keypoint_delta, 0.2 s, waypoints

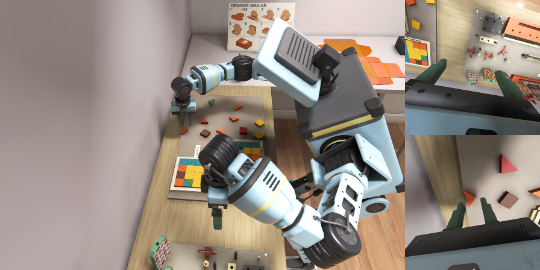R -123 962 1052, 0 100 -1, 100 0 5, 36. L 14 706 439, 0 100 0, -11 0 -99, 110. Base. Camera 1831, -3 70 71, 100 4 0

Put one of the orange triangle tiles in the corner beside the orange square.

R496512499498500502498501503 L501500501499500499499500499
